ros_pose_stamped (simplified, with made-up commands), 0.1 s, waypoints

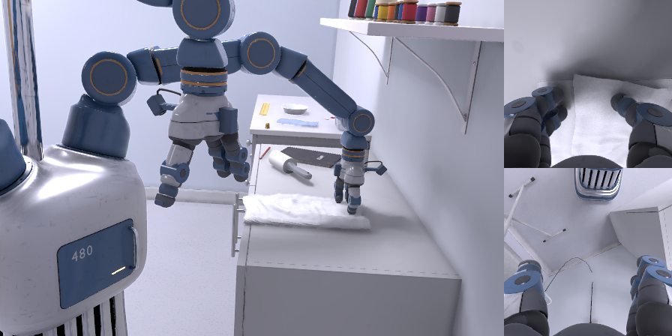R 490 -80 1120, 0 0 -100, 0 100 0, 115, tips 0 -72 116, 15 70 117, -15 70 117. L 440 607 873, 0 1 -100, 60 -80 -1, 57, tips 0 40 115, 15 -39 117, -15 -39 117. Camera 891 -590 1336, -51 81 -29, 84 55 5
right_pose: {position: {x: 0.4899, y: -0.0800, z: 1.1205}, orientation: {x: 0.000, y: -1.000, z: 0.000, w: 0.000}}
right_gripper: {position: 0.1146}
right_thumb: {thumb_x: 0.0000, thumb_y: -0.0716, thumb_z: 0.1158}
right_index: {index_x: 0.0153, index_y: 0.0704, index_z: 0.1174}
right_middle: {middle_x: -0.0153, middle_y: 0.0704, middle_z: 0.1174}
left_pose: {position: {x: 0.4403, y: 0.6071, z: 0.8732}, orientation: {x: -0.950, y: -0.313, z: 0.001, w: 0.003}}
left_gripper: {position: 0.0568}
left_thumb: {thumb_x: 0.0000, thumb_y: 0.0404, thumb_z: 0.1154}
left_index: {index_x: 0.0148, index_y: -0.0389, index_z: 0.1171}
left_middle: {middle_x: -0.0153, middle_y: -0.0393, middle_z: 0.1174}

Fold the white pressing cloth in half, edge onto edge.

right_pose: {position: {x: 0.4895, y: -0.0795, z: 1.1206}, orientation: {x: 0.000, y: -1.000, z: 0.000, w: 0.000}}
left_pose: {position: {x: 0.4415, y: 0.6052, z: 0.8714}, orientation: {x: -0.950, y: -0.313, z: -0.001, w: -0.001}}
left_gripper: {position: 0.0522}
left_thumb: {thumb_x: 0.0000, thumb_y: 0.0383, thumb_z: 0.1154}
left_index: {index_x: 0.0148, index_y: -0.0368, index_z: 0.1171}
left_middle: {middle_x: -0.0153, middle_y: -0.0363, middle_z: 0.1174}
